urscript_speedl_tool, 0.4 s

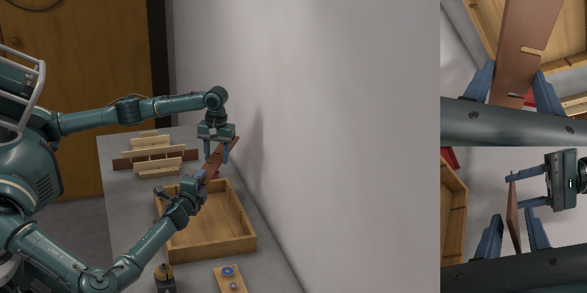R -62 885 1435, 32 0 95, 1 -100 0, 30. L -19 883 1553, 0 100 0, -95 0 32, 49. Base. Camera 1096, 0 48 88, 100 1 0

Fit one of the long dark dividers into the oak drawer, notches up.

speedl(in_tool([-0.001, 0.000, 0.003, 0.00, 0.00, 0.00]), a=5) # right
rq_move(219) # right
speedl(in_tool([0.000, 0.000, 0.000, 0.00, 0.00, 0.00]), a=5) # left
rq_move(172) # left
set_base([0.000, 0.000, 0.000])
